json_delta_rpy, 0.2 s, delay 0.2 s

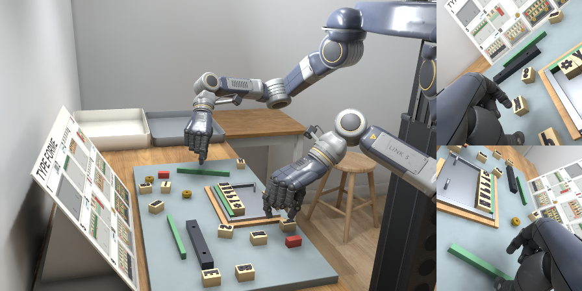R 506 -206 73, 5 13 -99, 38 91 14, 23, tips 15 20 124, 15 74 126, 7 43 74, -10 40 66, -22 39 59. L 416 164 84, 16 6 -98, -98 -6 -17, 23, tips 14 -20 124, 15 -74 125, 7 -43 74, -10 -40 66, -22 -39 60. Base. Camera 756 858 518, -25 -90 -35, -97 26 3

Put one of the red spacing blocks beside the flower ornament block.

{"left": {"position": {"x": -3.5, "y": 5.2, "z": -2.4}, "rotation": {"roll": -0.6, "pitch": 0.3, "yaw": 0.3}, "grip": 0.25}}
